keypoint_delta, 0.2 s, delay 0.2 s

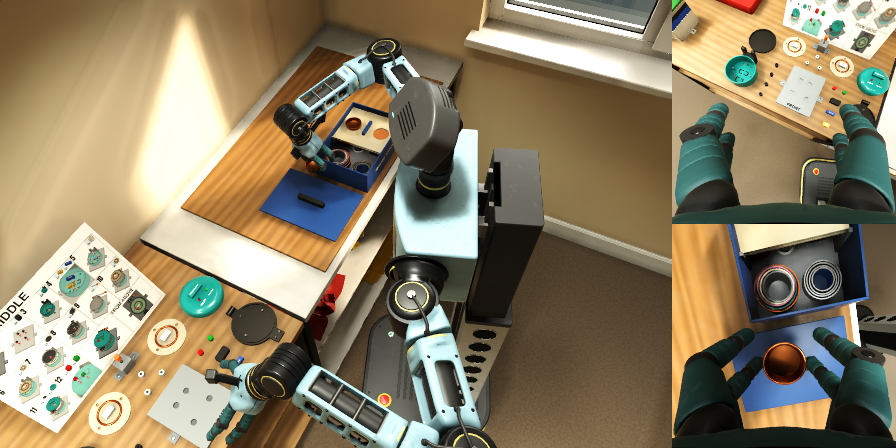R -141 1167 1051, 21 94 26, 77 1 -63, 60, tips 18 -38 131, 19 38 131, -19 32 131, -19 -31 131. L -279 1004 307, -61 79 4, 6 0 100, 112, tips 19 66 131, 19 -66 131, -19 -66 131, -19 66 131. Base. Camera 1316, -6 82 57, 100 7 0

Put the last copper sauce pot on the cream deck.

R580501578542500494499498468t500500500i500501500m500495500r500506499 L500500500500500500500500500 B500500500
